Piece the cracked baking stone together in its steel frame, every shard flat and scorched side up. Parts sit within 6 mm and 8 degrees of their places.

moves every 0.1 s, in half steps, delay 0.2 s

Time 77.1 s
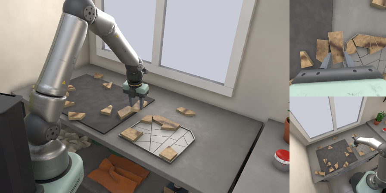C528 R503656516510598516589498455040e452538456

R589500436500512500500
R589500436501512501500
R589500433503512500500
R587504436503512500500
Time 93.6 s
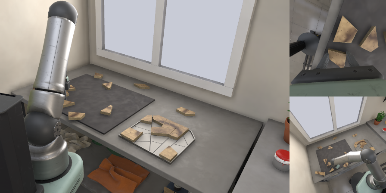C528 R405668537500600500510500599057e432547478

R542448479500530500500
R562460465500546500500
R578478457500556500500
R583490454499560499500
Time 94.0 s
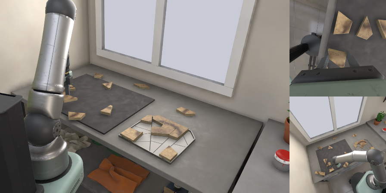C528 R411658534500600501526500597057e433542470

R585496456497560500500
R585500456500560500500
R586500454500560500500
R583498454500560500500
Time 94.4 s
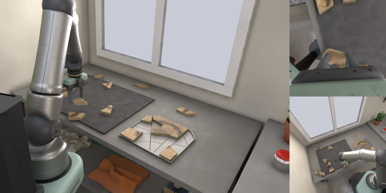C528 R429656524500600500566500575057e436536459

R583500454499560499500
R583500454499560499500
R585500456500560500500
R585500456500560500500
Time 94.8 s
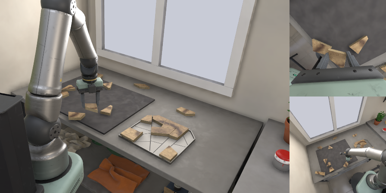C528 R448656514500600500593500538057e437533452

R583500454500560500500
R583500454499560499500
R585498456499560499500
R585498456500560500500
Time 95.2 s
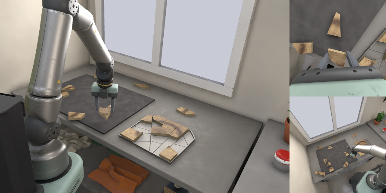C528 R464656505500600501600500498057e440532447

R583500454500560500500
R583500454500560500500
R583500454499560499500
R585502456499560499500
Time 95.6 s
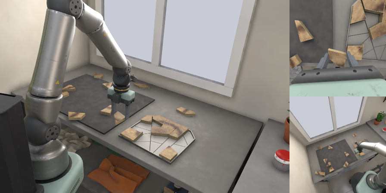C528 R485656494500600500585500448057e444532445

R583504457500560500500
R576508459500556500500
R568512462500550500500
R554522471500538500500
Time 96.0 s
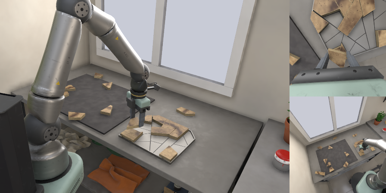C528 R503657484500600500553500415057e450534446

R537530480499526499500
R521528489499514499500
R506522497
R499512499
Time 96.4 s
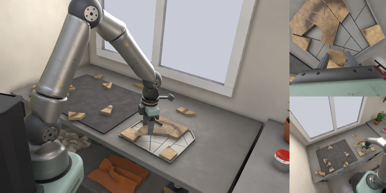C528 R514662478500600500529500404057e457538449

R499504501
hold
hold
R500502500
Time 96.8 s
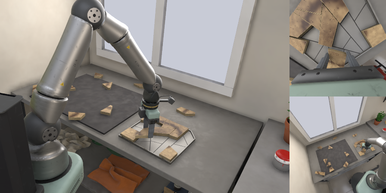C528 R514665478500600500529500404057e459539451

R500506500
R499512501
R499514501
R500516500
R500516500
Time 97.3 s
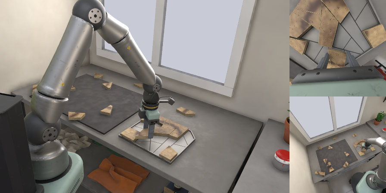C528 R514666478500600500529500404057e460540452

R502512504500502500500
R502506507
R502502504
hold
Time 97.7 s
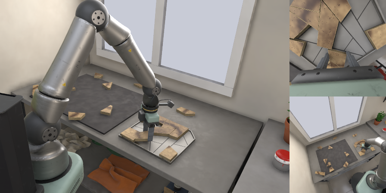C528 R514669479500600500529500404057e462541453

R500500500
hold
R500500500500500500536
R500500500
hold
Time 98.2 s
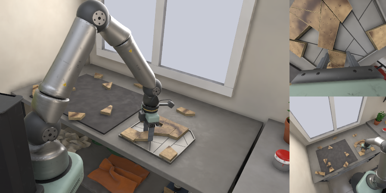C528 R514670479500600500528500404057e462541454

hold
R500498500
R500484500
R497466500500502500500
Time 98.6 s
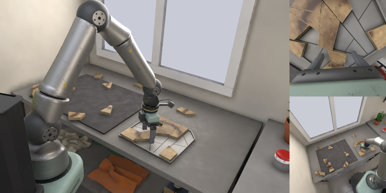C528 R514670479500600500528500404093e462541454

R483448506501510499500
R465436514500518500500
R437444524500532500500
R415460533500546500500
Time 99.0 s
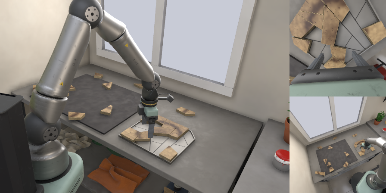C528 R513663480500600500525500403093e457538451

R402478538500554500500
R398490539500556500500
R398496539499556501500
R397498538500556503500
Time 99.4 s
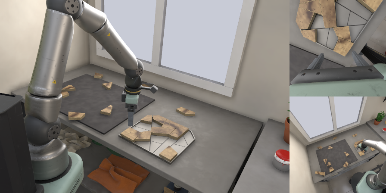C528 R495653487501600500493500400093e444533446

R398500539501556501500
R398500539500556500500
R397500541500556500500
R397502538501556501500
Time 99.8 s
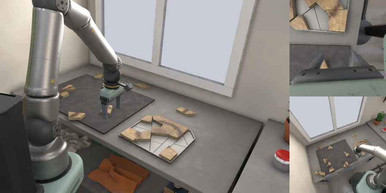C528 R470653496500600500448500414093e435531443

R397502538501556501500
R398502539500556500500
R407506536500552500500
R416512532501544501500
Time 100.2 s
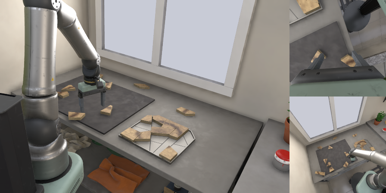C528 R447653505500600500418500443093e428530444

R437522524501534501500
R457528517500524500500
R478528509499512501500
R494522503501504501500
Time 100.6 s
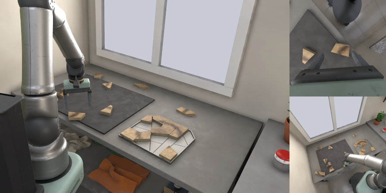C528 R431657511501600500404501471093e422532449

R503512500
hold
hold
hold
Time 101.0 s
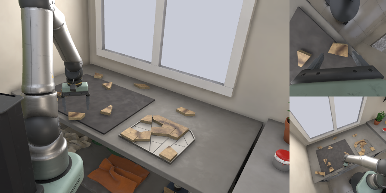C528 R429661512500600500403500474093e421533453

R500510500
R500522500
R500528500
R500530500
R500524500
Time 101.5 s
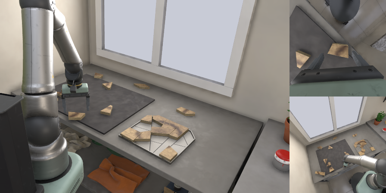C528 R429663512500600500403500474093e421534455

R500516500
R501508499
hold
hold
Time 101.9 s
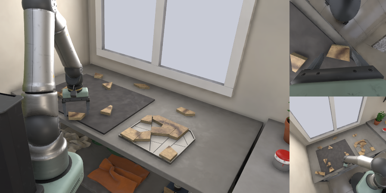C528 R429668512500600500403500474093e420536460

hold
R500500500500500500460
R500500500500500500460
R500500500500500500460
R500500500500500500490
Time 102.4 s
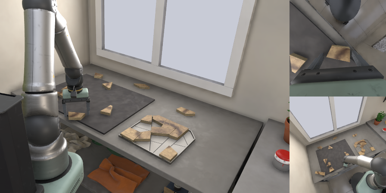C528 R430669512500600500403500474093e420536460

R500492500500500500490
R500478500500500500490
R507460498500492500500
R520448496499480501500
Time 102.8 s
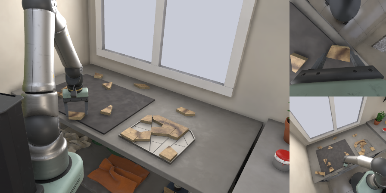C528 R430668512500600500403500474077e420536459

R534452496499466501500
R546468494500452500500
R553484492499444499500
R556494489499442499500
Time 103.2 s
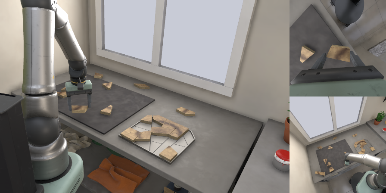C528 R435658511499600500410500456077e423533452

R555498491500442500500
R556498489500444500500
R558500491500444500500
R556500492500442500500
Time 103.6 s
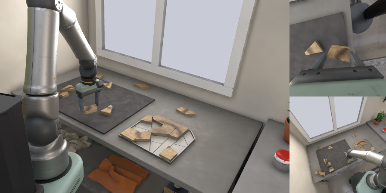C528 R447656509500600500438500422077e428532450

R556500492500442500500
R556500489500442500500
R558500491500442500500
R556500492501442499500
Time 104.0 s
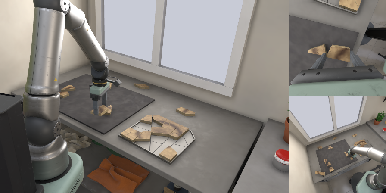C528 R460656507500600500477500403077e433532450

R555500491501442499500
R555498491500442500500
R556498492499442499500
R558500491499444499500
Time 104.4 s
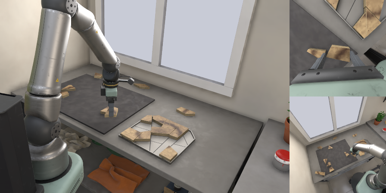C528 R472656505500600500521500402077e438533450

R555500491500444500500
R555500491500442500500e537506496
R558500491500442500500
R558500491500442500500
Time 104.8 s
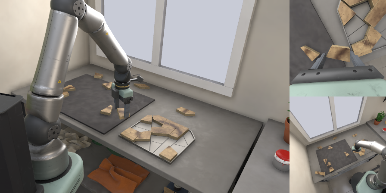C528 R483656503500600500556500417077e445534451

R555500491500442500500
R555502491500442500500
R552506491501446499500
R548510492501452499500
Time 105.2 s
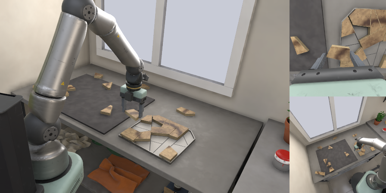C528 R497656501500600500589500454077e453536450

R539518493500460500500
R531528496500470500500
R518530498499482499500
R507524498499492499500
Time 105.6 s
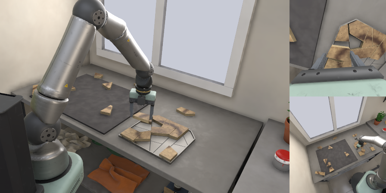C528 R506659499500600500599500484077e460539450

R500516500
hold
hold
hold
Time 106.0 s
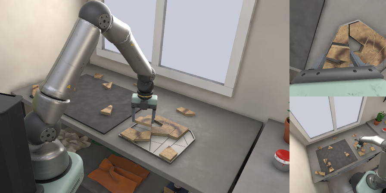C528 R508665499500600500600500493077e464542453

R500500500
R500502503
R500506503
R500510503
R500510500
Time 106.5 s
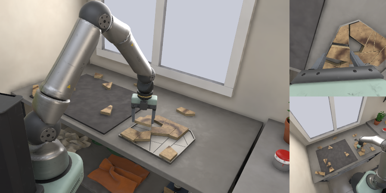C528 R508665499500600500600500493077e464542453

R500510500
R500510500
R500510500
R501510501
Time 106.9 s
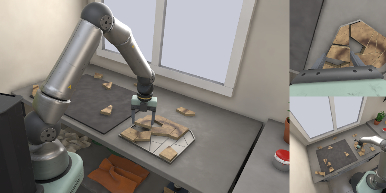C528 R508667499500600500600500493077e465543454

R502508504
R502506507
hold
hold
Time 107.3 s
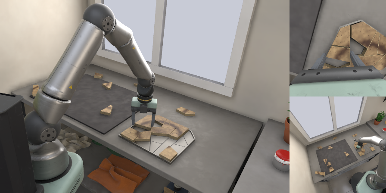C528 R508669500500600500600500493077e467544455

hold
R500500500501500501510
R500500500501500501506
hold
hold
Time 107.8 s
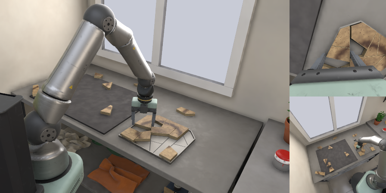C528 R508670500500600500600500493087e467544455

R499496499
R500480500
R499460504
R501440514500504497500
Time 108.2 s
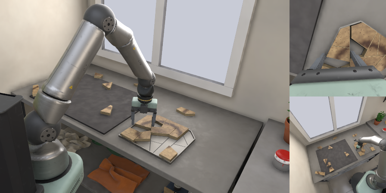C528 R508669500500600500600500493083e467544455

R500432533500510494500
R500434562501518490500
R499448586502526486500
R498470599504530481500
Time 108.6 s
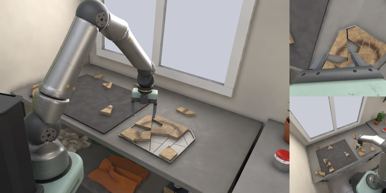C528 R508658504502600500599498489083e461540453

R500486606506532481500
R499494610508534483500
R499498610511534483500
R497502609513532482500
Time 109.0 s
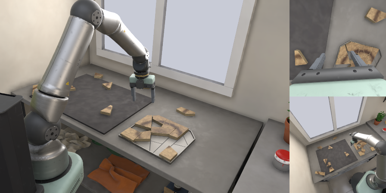C528 R508650525514599501594487468083e456543462

R499502608516532482500
R500500609518532484500
R500500609518532484500
R500500609521530484500
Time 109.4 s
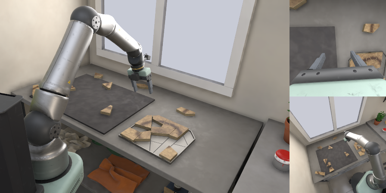C528 R508650549528596505580480443083e451551477

R499500610522530485500
R502500610524530486500
R502504610525530485500
R502508610526528486500
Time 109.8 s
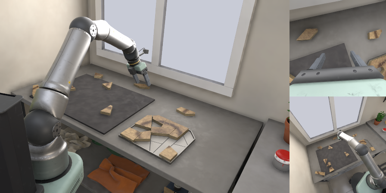C528 R508649573540591510562481424083e446563492

R500514606525526488500
R502524592524522489500
R500536574521516492500
R502544545513510495500
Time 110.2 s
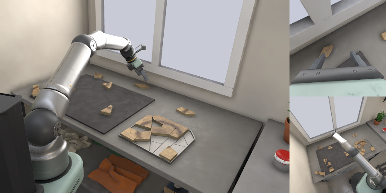C528 R508650594550585515544490411083e443585505

R504544522507506498500
R502532510
R503520503
hold
